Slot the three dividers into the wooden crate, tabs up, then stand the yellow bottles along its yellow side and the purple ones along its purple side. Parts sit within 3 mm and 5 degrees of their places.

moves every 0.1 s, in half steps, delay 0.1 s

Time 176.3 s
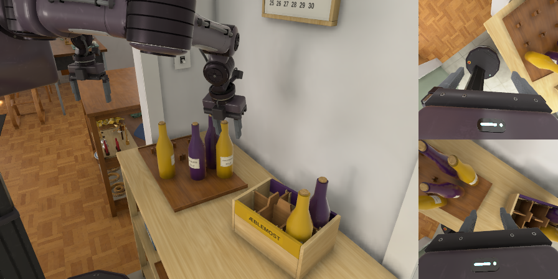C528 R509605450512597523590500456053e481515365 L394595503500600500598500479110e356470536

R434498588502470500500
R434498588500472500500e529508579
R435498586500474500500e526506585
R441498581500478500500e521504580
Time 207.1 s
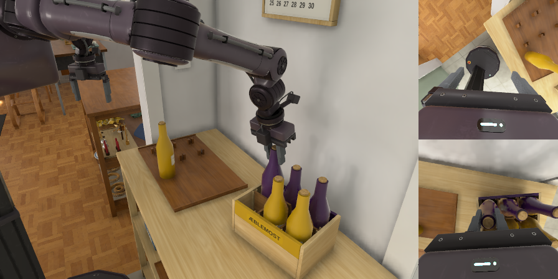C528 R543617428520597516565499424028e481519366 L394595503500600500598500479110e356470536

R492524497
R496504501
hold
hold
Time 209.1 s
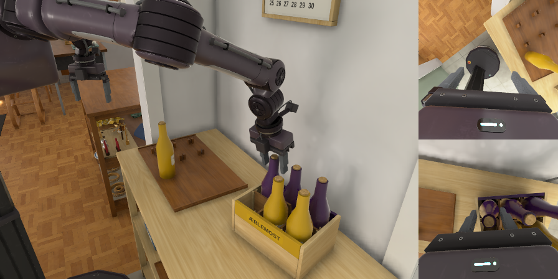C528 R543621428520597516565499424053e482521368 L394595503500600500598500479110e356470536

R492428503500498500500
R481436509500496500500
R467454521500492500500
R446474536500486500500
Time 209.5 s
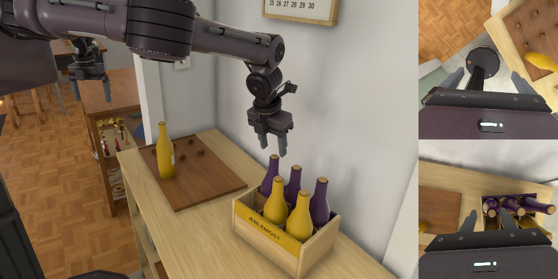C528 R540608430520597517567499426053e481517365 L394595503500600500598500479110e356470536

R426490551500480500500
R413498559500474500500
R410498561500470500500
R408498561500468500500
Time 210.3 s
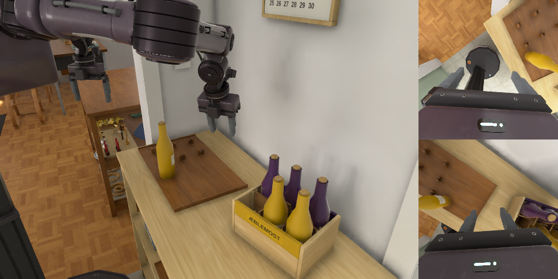C528 R505606455511597523591500459053e482519368 L394595503500600500598500479110e356470536

R410496561500466500500
R407500559500466502500
R407498559500466500500
R407498559500466500500
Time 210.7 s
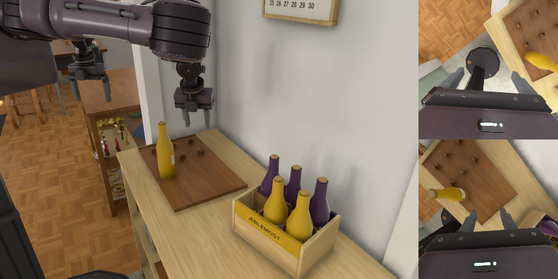C528 R485606468504597525599500484053e486521377 L394595503500600500598500479110e356470536

R407498559500468500500
R409498559500472500500
R415498554500476500500e507514582
R429498544500480500500e504508570
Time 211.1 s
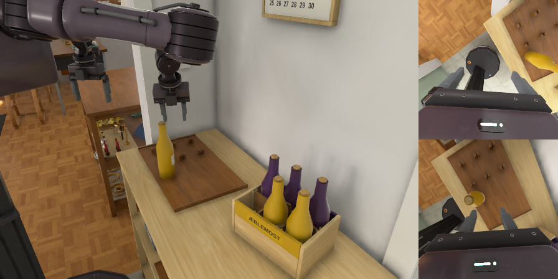C528 R466606481499597525600500507053e490526393 L394595503500600500598500479110e356470536

R446498534500486500500
R463498523500492502500
R476498513502494502500
hold
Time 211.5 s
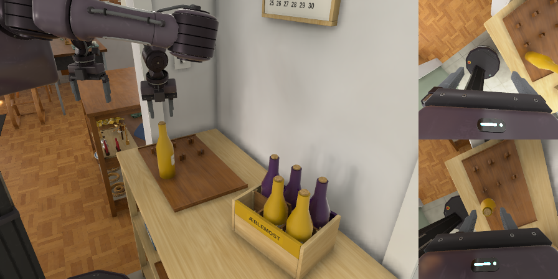C528 R455606489496597525599500517053e490527405 L394595503500600500598500479110e356470536

hold
hold
hold
hold
R498516500
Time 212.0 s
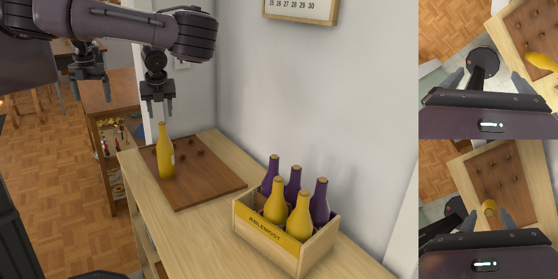C528 R455606489495596526598500518053e490528406 L394595503500600500598500479110e356470536

R500536500
R500556500
R498566498
R498556498
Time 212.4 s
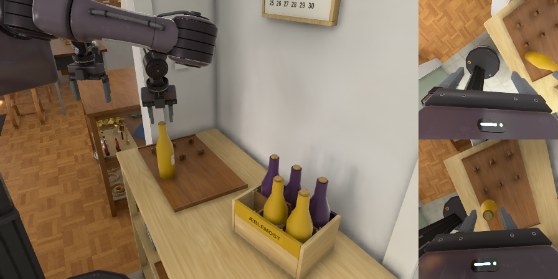C528 R455613489495597526598500518053e489531406 L394595503500600500598500479110e356470536

R498538498
R498518498
R498504498
hold
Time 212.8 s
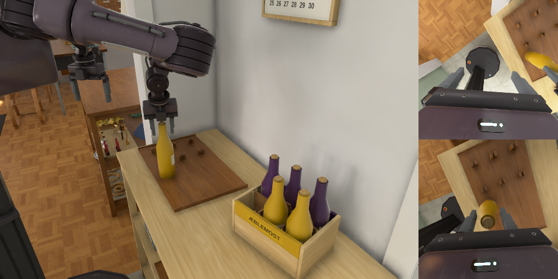C528 R455622489495597526598500518053e488535406 L394595503500600500598500479110e356470536

R498498500500500500460
R498498500500500500460
R498498498500500498460
R498498498
R498498498500500500460
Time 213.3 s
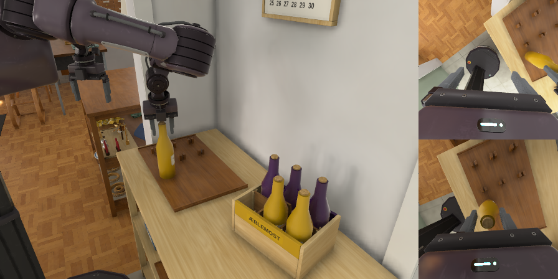C528 R455622489496597526598500518044e488535406 L394595503500600500598500479110e356470536

R498498500500500500471
hold
hold
hold
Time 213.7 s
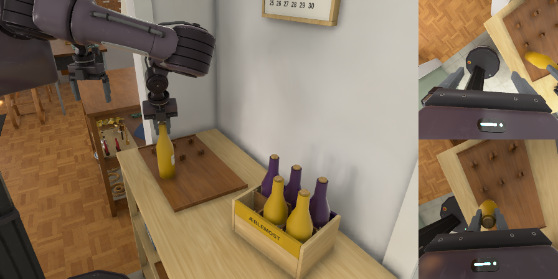C528 R455622489496597525598500518028e488535406 L394595503500600500598500479110e356470536

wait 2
R498482498
R500464498e506480501
R505444495500504500500
R516434482500506498500
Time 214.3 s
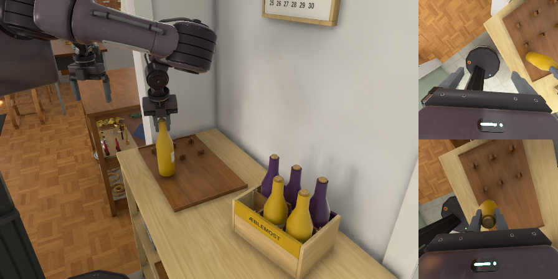C528 R456618489496597525598500517028e489533406 L394595503500600500598500479110e356470536

R533442461502512498500
R554456442502520500500
R569464430500528500500
R575466427500530500500
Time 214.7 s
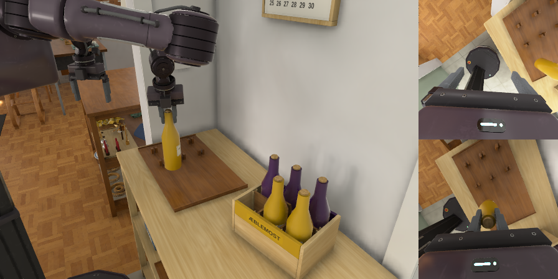C528 R465607479499597526600500505028e490527395 L394595503500600500598500479110e356470536

R574468425500532500500
R573466427500534498500
R571466428500536498500
R571466428500538500500
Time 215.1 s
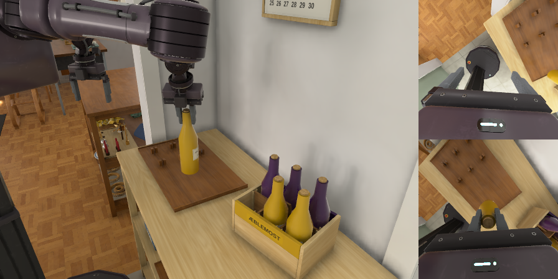C528 R482601463506597525598500480028e486521375 L394595503500600500598500479110e356470536

R572466425500538500500
R575464427500536498500
R574466425500536498500
R572466425500536500500
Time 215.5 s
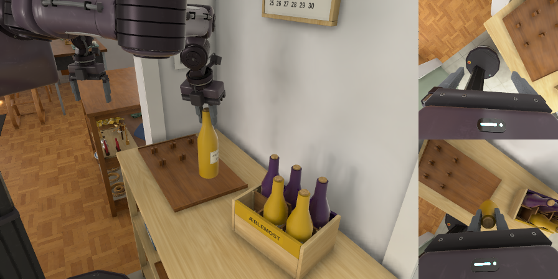C528 R499594447512597523588500453028e478515361 L394595503500600500598500479110e356470536

R572468423500536500500
R572472425500536498500
R570482424500532498500
R567488428500528498500
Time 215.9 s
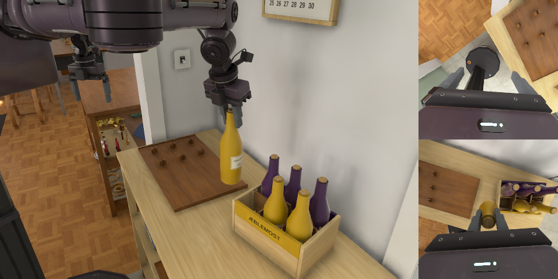C528 R515589430518597519573500431028e471511352 L394595503500600500598500479110e356470536

R556492440500524500500
R544494453500518500500e499506496
R528494468500512498500
R514492482500506498500
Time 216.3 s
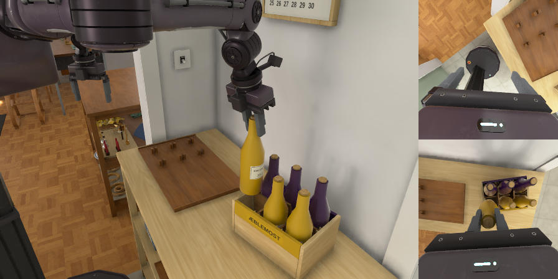C528 R528588418520597516560500420028e468510349 L394595503500600500598500479110e356470536

R503494492
hold
hold
hold
hold
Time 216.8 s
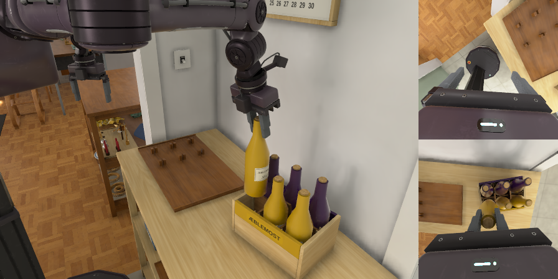C528 R529588416521597515559500419028e468510349 L394595503500600500598500479110e356470536

R496506501
R494520501498500500500
R494528501
R496530501
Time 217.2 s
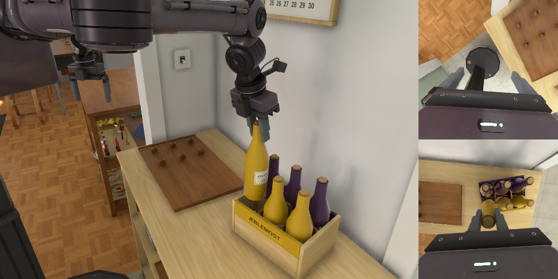C528 R529592416521597515559500420028e468511349 L394595503500600500598500479110e356470536

R498528498
R495528497
R496532499
R494542499
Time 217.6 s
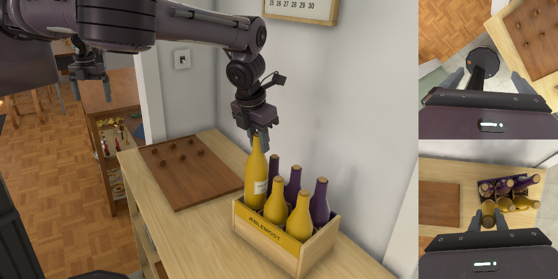C528 R529600416521597515559499419028e470511350 L394595503500600500598500479110e356470536

R494552501
R496560501
R498560500
R496554499
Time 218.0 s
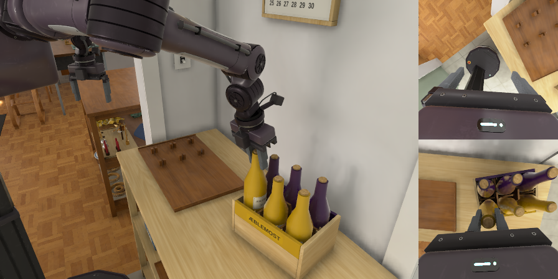C528 R529613416521597515559500420028e472513353 L394595503500600500598500479110e356470536

R494540499
R494522497
R494506499
hold
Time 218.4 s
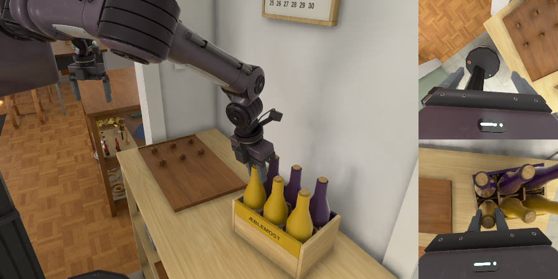C528 R529622416521597515559499419028e474515356 L394595503500600500598500479110e356470536

hold
hold
R498494500
hold
hold
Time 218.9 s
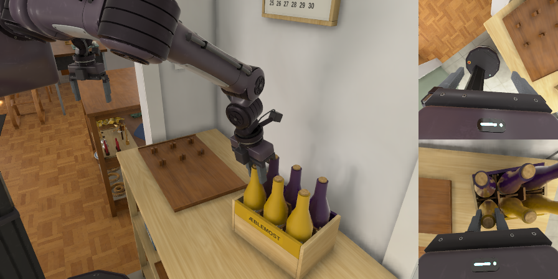C528 R529622416521597515559499419028e475515356 L394595503500600500598500479110e356470536

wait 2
R496496499
R496502501500500500525
R496502501
hold
R496500499500500500500
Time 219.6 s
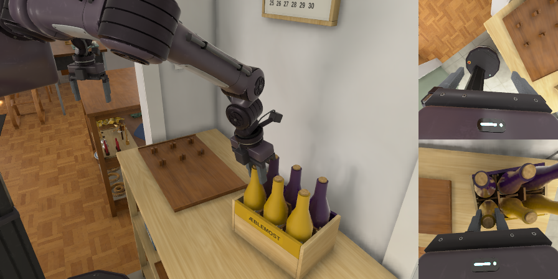C528 R529623416521597515559499419028e475515356 L394595503500600500598500479110e356470536

R498500498
hold
R496496501
R496480501
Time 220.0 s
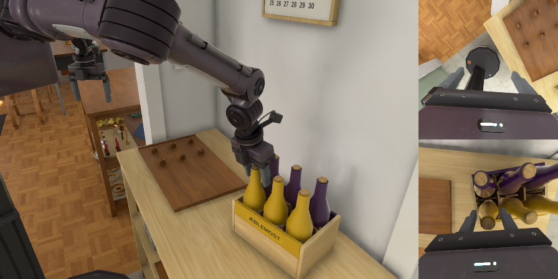C528 R529623416521597515559499419053e475515356 L394595503500600500598500479110e356470536

R496462501
R496440499
R490426499
R476432501
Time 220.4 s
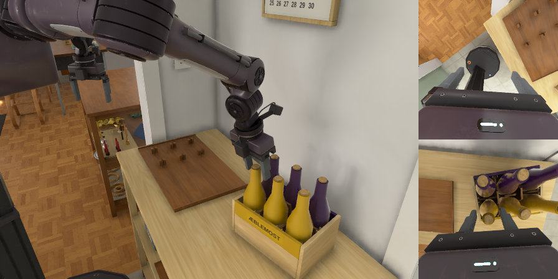C528 R529616416521597515559499419053e473513354 L394595503500600500598500479110e356470536

R456448502
R430462506e474490473
R408470507e470494470
R404474507
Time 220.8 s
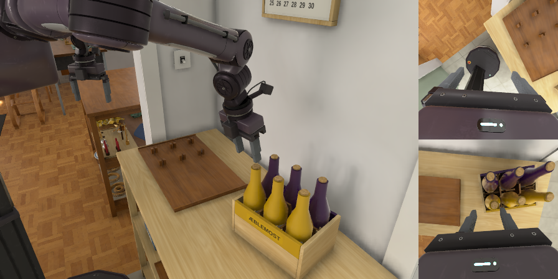C528 R520604417521597515559499419053e467510348 L394595503500600500598500479110e356470536

R410478506
R430486504
R456490504
R480494503
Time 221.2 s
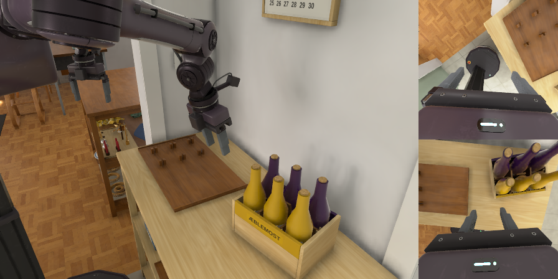C528 R502599418521597514559499419053e461508343 L394595503500600500598500479110e356470536

R492498501
hold
hold
hold
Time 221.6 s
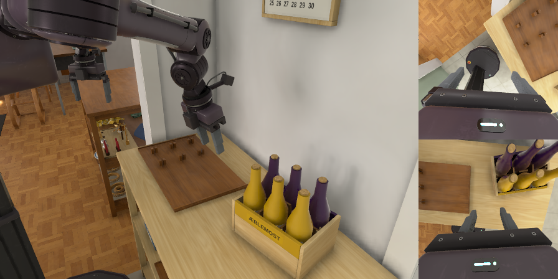C528 R499599419521597515559499419053e460508343 L394595503500600500598500479110e356470536

hold
hold
hold
hold
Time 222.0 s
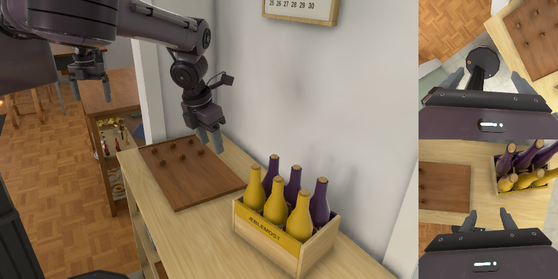C528 R499599419521597515559499419053e460508343 L394595503500600500598500479110e356470536

hold
hold
hold
hold
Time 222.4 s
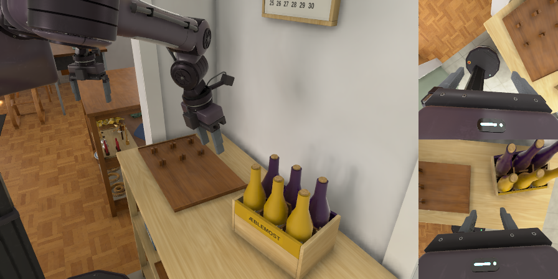C528 R499599419521597515559499419053e460508343 L394595503500600500598500479110e356470536

hold
hold
hold
hold
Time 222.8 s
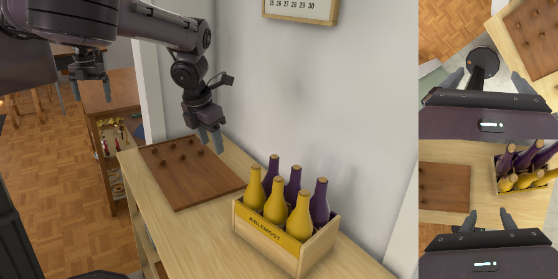C528 R499599419521597515559499419053e460508343 L394595503500600500598500479110e356470536

done
